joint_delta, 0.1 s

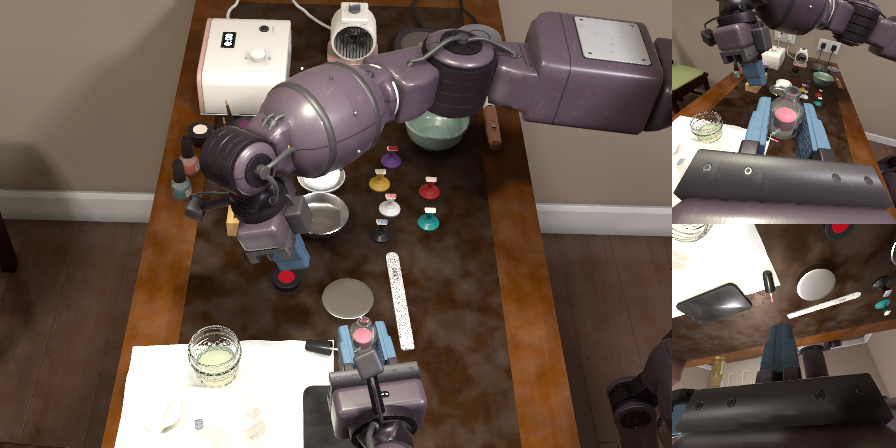R joints 141 33 -76 47 -73 109 -125, 855 5 163, -34 3 -94, -11 -99 1, 0. L joints 127 92 -88 108 23 37 65, 769 169 216, 19 -98 0, -98 -19 -1, 30. Torso joints 21. Camera 806 760 1047, 0 -68 -73, -100 -2 2

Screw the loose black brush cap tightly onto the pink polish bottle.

R486511501545494472532534 L500499500499500500500470
